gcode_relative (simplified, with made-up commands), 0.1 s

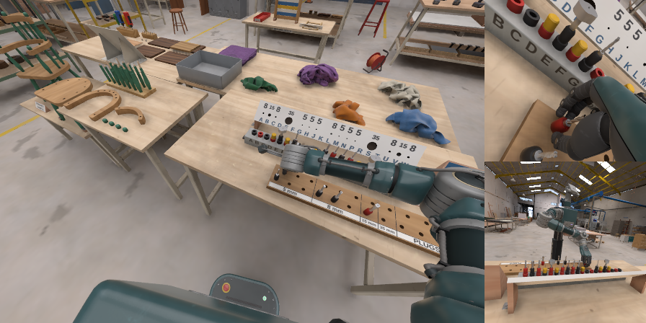R 559 -74 41, 0 0 -100, 98 -22 0, 19, tips 15 29 124, 24 64 125, 6 62 126, -10 40 66, -21 39 60. Base. Camera 127 13 615, 59 13 -79, 22 -98 0

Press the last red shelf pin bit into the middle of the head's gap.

G91 G1 X0.0 Y0.0 Z0.0 A0.0 B0.0 C0.0 S11.0
M100 (thumb) 0.0 1.1 0.0
M100 (index) 0.0 -1.2 0.0
M100 (middle) 0.0 -2.0 0.0
